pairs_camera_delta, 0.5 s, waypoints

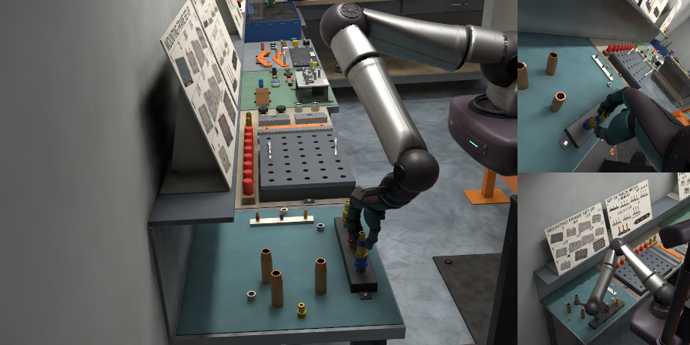R 220 139 1142, 2 89 45, -43 -40 81, 23, tips 15 28 124, 24 65 126, 6 65 125, -10 40 66, -21 39 59. Base. Camera 753, -6 -89 -45

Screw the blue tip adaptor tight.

position x=+0 y=-2 z=+2 rotation rx=-3.4 ry=-59.4 rz=-31.0 grip=-1 thumb thumb_x=+0 thumb_y=+0 thumb_z=+0 index index_x=+0 index_y=+0 index_z=+1 middle middle_x=+0 middle_y=+0 middle_z=+0 ring ring_x=+0 ring_y=+0 ring_z=+0 little little_x=+1 little_y=+1 little_z=+0 | base forward=+0 left=+0 turn_left=+0.0
